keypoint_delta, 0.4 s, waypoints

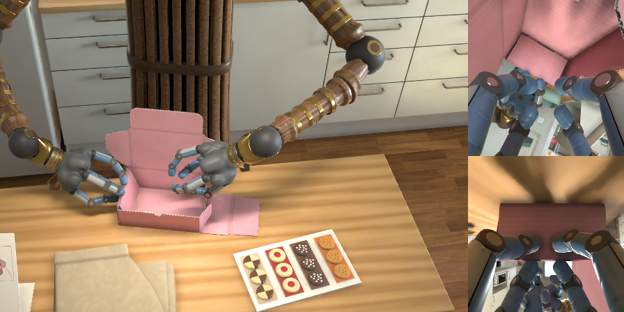R -260 1436 1266, 84 54 -6, 43 -60 68, 31, tips 0 -25 179, 25 0 179, 1 26 179, -26 -1 179. L -79 1362 1242, -77 63 8, 59 75 -31, 39, tips 0 29 179, 29 0 179, 0 -29 179, -29 0 179. Base. Camera 2365, 3 71 70, 100 -5 0

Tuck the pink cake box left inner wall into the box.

R504508500503495512491514492t500500499i500500500m505489495r509496496 L466486509534522478525538511t500500500i501500500m500500500r499500500 B500500500
